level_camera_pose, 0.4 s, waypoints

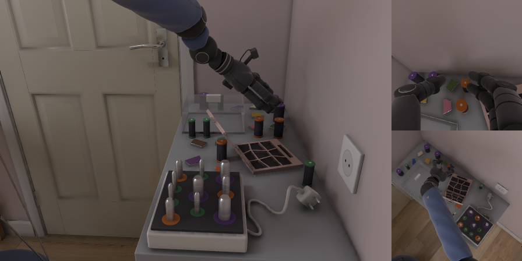R 219 310 912, 77 60 21, 6 26 -96, 46, tips 0 -35 177, 15 33 178, -15 33 178. Base. Camera 441, -1 41 91, 100 3 0
R555578478577560521506526404046t500500500i500500500m500500500 B500500500

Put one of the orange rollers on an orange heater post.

R561584476581558514517500401046
